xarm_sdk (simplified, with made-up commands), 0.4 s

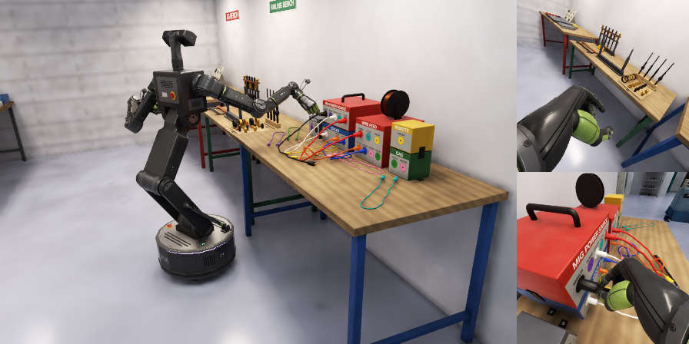R 601 -561 985, 51 -26 -82, -46 -89 0, 0, tips 15 41 122, 16 60 125, 7 45 63, -10 43 56, -22 42 51. L 161 443 971, 55 -60 -58, -74 -67 0, 19, tips 15 -23 124, 15 -71 125, 6 -43 74, -10 -41 65, -21 -39 60. Base. Camera -1282 -1876 1457, 67 66 -34, 69 -73 -5
right.set_servo_cartesian([601.5, -560.9, 985.1, -179.9, -34.6, -27.3])
right.set_gripper_position(0)
right.move_thumb(15.1, 41.2, 122.3)
right.move_index(15.6, 60.1, 124.7)
right.move_middle(6.7, 45.3, 63.1)
right.move_ring(-9.7, 42.9, 55.8)
right.move_little(-21.8, 41.7, 50.9)
left.set_servo_cartesian([160.9, 442.5, 971.3, -179.8, -54.6, -48.0])
left.set_gripper_position(164)
left.move_thumb(15.0, -23.3, 124.1)
left.move_index(15.0, -70.7, 125.2)
left.move_middle(6.3, -43.0, 73.8)
left.move_ring(-9.8, -40.7, 65.5)
left.move_little(-21.4, -39.1, 59.6)
base.move(0.0, 0.0, 0.0)

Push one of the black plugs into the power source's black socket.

right.set_servo_cartesian([598.8, -561.3, 984.3, -179.8, -34.8, -26.6])
right.move_thumb(17.6, 56.1, 113.9)
right.move_index(20.1, 37.0, 113.2)
right.move_middle(6.7, 45.3, 66.1)
right.move_ring(-10.3, 41.3, 59.8)
right.move_little(-21.8, 40.8, 52.9)
left.set_servo_cartesian([162.5, 441.2, 971.6, -179.7, -54.5, -48.0])
left.move_thumb(14.4, -23.1, 124.1)
left.move_index(14.7, -70.9, 125.2)
left.move_middle(6.2, -43.1, 73.5)
left.move_ring(-9.8, -40.7, 64.8)
left.move_little(-21.2, -39.1, 59.6)
base.move(0.3, -0.2, 0.0)
